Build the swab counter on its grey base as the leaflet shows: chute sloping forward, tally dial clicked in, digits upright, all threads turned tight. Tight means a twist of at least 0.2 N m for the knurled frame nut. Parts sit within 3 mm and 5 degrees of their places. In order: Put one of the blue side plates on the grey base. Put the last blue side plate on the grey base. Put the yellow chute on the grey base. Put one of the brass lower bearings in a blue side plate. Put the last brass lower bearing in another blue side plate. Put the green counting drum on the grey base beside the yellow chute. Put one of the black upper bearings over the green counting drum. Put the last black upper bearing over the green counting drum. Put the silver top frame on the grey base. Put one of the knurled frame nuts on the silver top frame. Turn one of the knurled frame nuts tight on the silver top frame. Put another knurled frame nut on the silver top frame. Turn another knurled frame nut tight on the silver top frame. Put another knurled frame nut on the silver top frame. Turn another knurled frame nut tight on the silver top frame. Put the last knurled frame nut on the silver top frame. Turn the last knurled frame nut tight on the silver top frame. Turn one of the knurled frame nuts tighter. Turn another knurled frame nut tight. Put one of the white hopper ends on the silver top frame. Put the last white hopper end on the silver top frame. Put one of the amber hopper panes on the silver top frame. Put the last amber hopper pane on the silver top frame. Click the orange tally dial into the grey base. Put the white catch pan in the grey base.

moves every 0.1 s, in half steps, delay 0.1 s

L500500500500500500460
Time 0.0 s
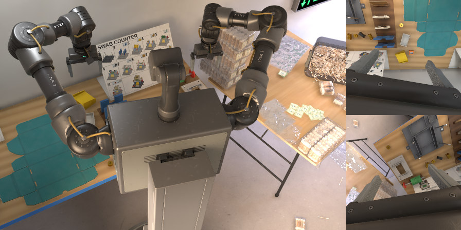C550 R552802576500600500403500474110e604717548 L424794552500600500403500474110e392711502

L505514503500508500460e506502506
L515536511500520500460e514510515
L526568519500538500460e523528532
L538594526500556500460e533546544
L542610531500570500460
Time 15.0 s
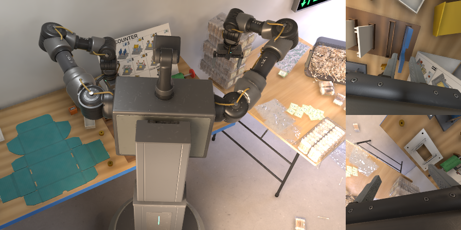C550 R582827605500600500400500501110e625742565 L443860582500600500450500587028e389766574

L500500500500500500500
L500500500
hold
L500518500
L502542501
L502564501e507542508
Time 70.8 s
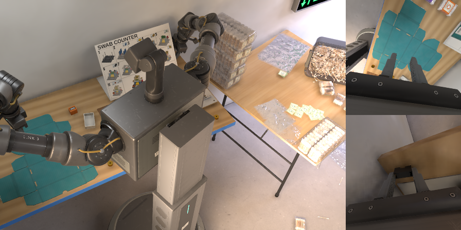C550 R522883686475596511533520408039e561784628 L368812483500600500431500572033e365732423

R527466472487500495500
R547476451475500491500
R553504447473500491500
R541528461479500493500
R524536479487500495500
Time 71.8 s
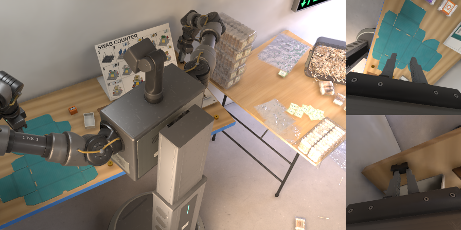C550 R532882676481598495534502406000e562782627 L367812482500600500431500572033e365732423

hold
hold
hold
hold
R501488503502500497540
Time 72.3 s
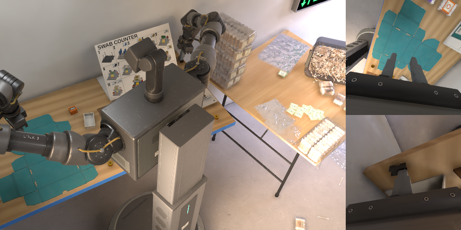C550 R532882677481598495534502406000e562782628 L367812483500600500431500572033e365732423

R501472505503500490540
R501468510506498481540
R503476511508498474540
R501486510507498476540
R500492509505498482533
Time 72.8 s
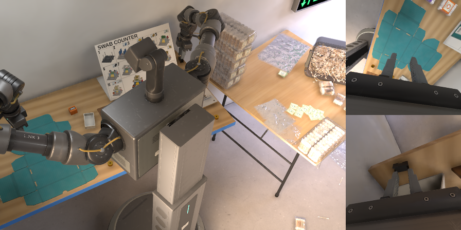C550 R532877679494600499535501406036e558778629 L368812483500600500431500572033e365732423

R501498505
R502500504500500496500
hold
hold
hold
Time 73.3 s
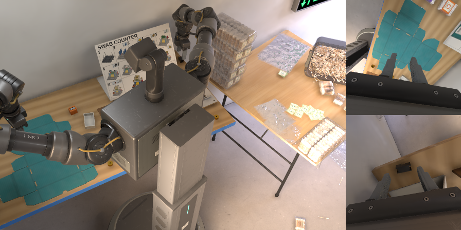C550 R533876680500600500536500407062e555778629 L368812483500600500431500572033e365732423

hold
R498518499
R499536497
R501540498
R500532500
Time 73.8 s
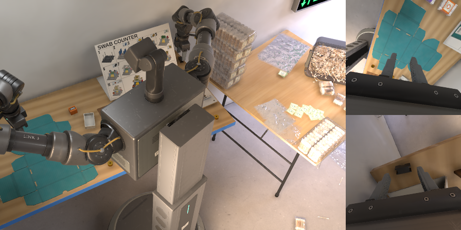C550 R532880679500600500536500407062e554781629 L368812483500600500431500572033e365732423

R499518502
hold
hold
hold
R500500500499500502460
R500500500499500502460
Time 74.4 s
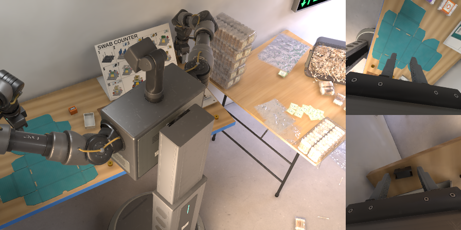C550 R532884680500600500536500407062e553782629 L367812483500600500431500572033e365732423

R501500498500500500460
R501500498500500500460
R500500500500500500460
hold
R500486500
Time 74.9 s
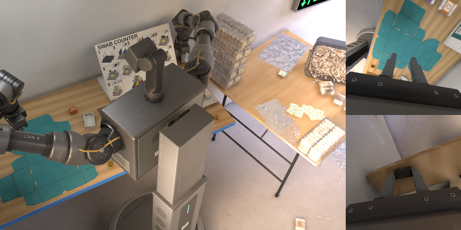C550 R532884680500600500536500407039e553783629 L367812483500600500431500572033e365732423

R501462498
R499428493
R498398483
R493378471500498500500
R492372461
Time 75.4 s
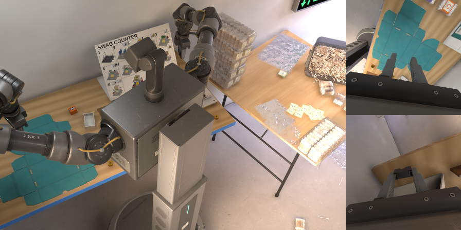C550 R532868678499600501536501407039e562772628 L367812483500600500431500572033e365732423

R488386440498494499500
R483414412498492499500
R476446388498488499500e558474475
R473472374498486499500
R453488381496482500500
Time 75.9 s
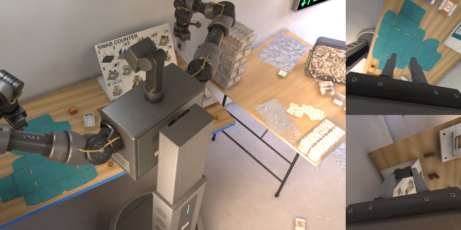C550 R528846658500600502542502409039e576764622 L368812483500600500431500572033e365732423

R425496402497480501500
R396500427497478501500
R377502446498478499500e397472531
R368502453498478499500e379470530
R372500450498482499500e379476523
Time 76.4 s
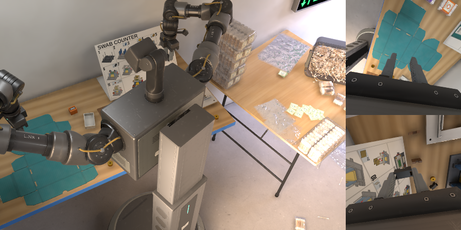C550 R506846638500600501557500418039e559759627 L368812483500600500431500572033e365731423

R376500443499484502500e382478513
R383500435499484502500e381470503
R391502424499482502500e385472497
R405506409499482502500e392486492
R424510399499484502500e406498491
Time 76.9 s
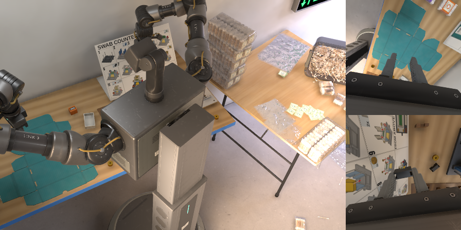C550 R477846623500600500568500427039e530753628 L368812483500600500431500572033e365732423

R444514397500488500500e418502490
R464512410500492500500e433504489
R480510431e452504491
R490506457
R495502481
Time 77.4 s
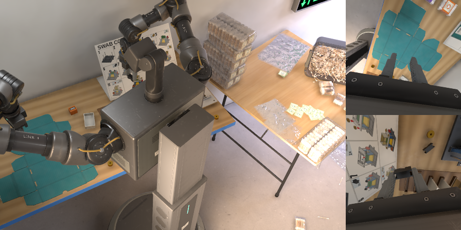C550 R466849601500600501574500433039e515754625 L367812483500600500431500572033e365731423

hold
hold
hold
B496500497
B486500486
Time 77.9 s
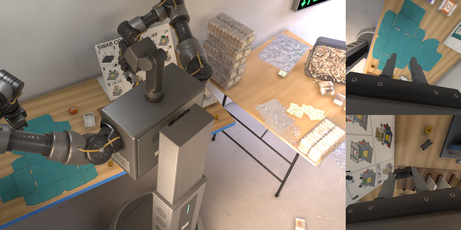C550 R466849600500600500574500432039e515754625 L368812483500600500431500573033e365731423

B471501471
R508496498 L508496498 B457502457
R514496496 B447502449
B442503445
B441503444
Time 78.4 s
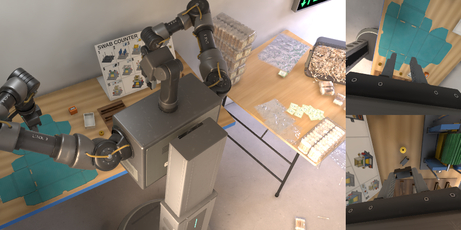C550 R501849587500600500562500422039e553754605 L386812487500600500443500582033e374731428

B447503449
B457502460
B470501473
B485500488
R493502505 L494504503
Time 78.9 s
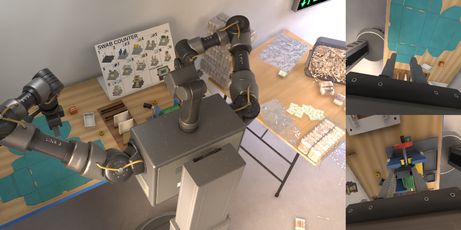C550 R529849571499600501552501414039e583754582 L402812487500600500454500589033e382731431

hold
hold
hold
hold
R507514492500502500500
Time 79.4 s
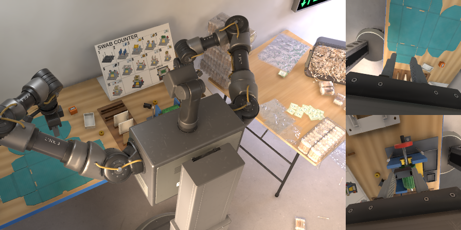C550 R528849572500600500552500414039e582754583 L401812488500600500454500589033e382731431

R508532491500504500500
R508538491
R507530492
R506518494499502502500
hold
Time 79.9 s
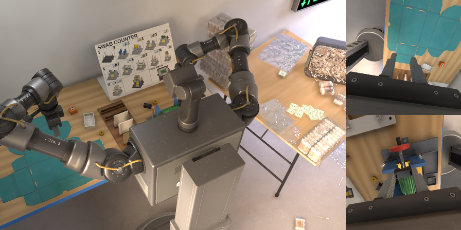C550 R529856570500600500550500413039e582759584 L401812488500600500454500589033e382732431

hold
hold
R497504501501500498500
R496508502
R497510501
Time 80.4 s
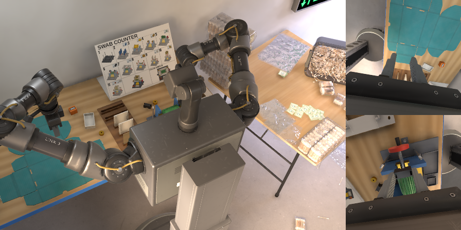C550 R529857570500600500549500413039e581760584 L401812488500600500454500589033e382732431

R499508502
R500506500
R502506501
R500508500
R500512500
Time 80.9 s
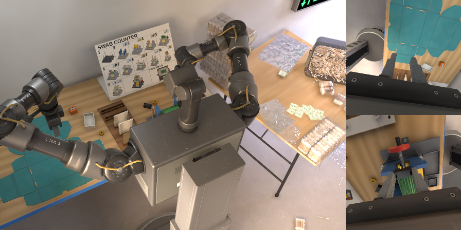C550 R529858570500600500549500413039e581761584 L401812488500600500454500589033e382731431

hold
R502514501
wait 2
R502502501
R502494501
R502492501
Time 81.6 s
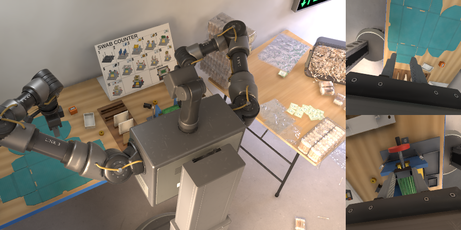C550 R529858570500600500549500413039e581761584 L401812488500600500454500589033e382732431

R501492498
hold
hold
hold
hold
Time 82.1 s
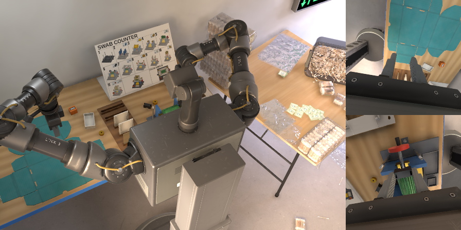C550 R529857570500600500549500413039e582760584 L401812488500600500454500589033e382731431

R500502500
hold
R499504497
R500506500
R500508500
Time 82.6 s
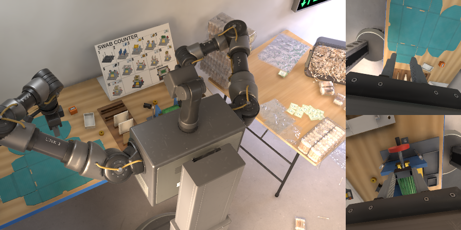C550 R529857570500600500549500413039e581761584 L401812488500600500454500589033e382731431

R500510500
R500512500
hold
hold
hold
